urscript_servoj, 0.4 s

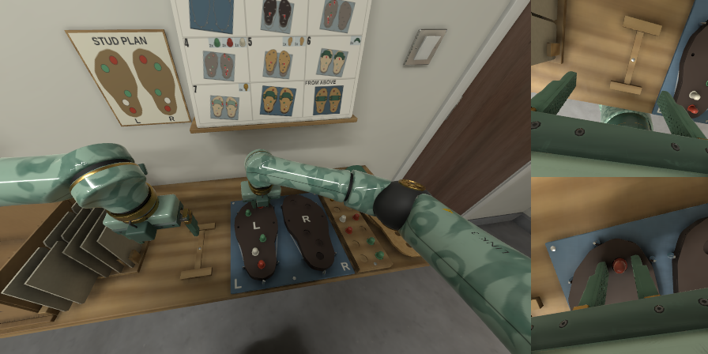R joints 81 7 -84 78 89 -100 -87, 557 17 34, 25 3 -97, 14 -99 0, 32. L joints 109 59 -100 137 -128 101 56, 386 222 138, 14 1 -99, 15 -99 1, 110. Torso joints 275. Base. Head 0 43. Camera 176 0 508, 74 0 -68, 0 -100 0
servoj([1.4206, 0.1241, -1.4657, 1.3642, 1.5491, -1.7409, -1.5105]) # right
rq_move(181) # right
servoj([1.9063, 1.0274, -1.7497, 2.3974, -2.2358, 1.7633, 0.9764]) # left
rq_move(1) # left
set_torso([0.275])
set_base([0.000, 0.000, 0.0000])
set_head([-0.0004, 0.7425])

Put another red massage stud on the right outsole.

servoj([1.4448, 0.1495, -1.4576, 1.4078, 1.5867, -1.7737, -1.4864]) # right
servoj([1.9067, 1.0266, -1.7495, 2.3983, -2.2359, 1.7641, 0.9777]) # left
rq_move(0) # left
set_head([-0.0024, 0.7432])
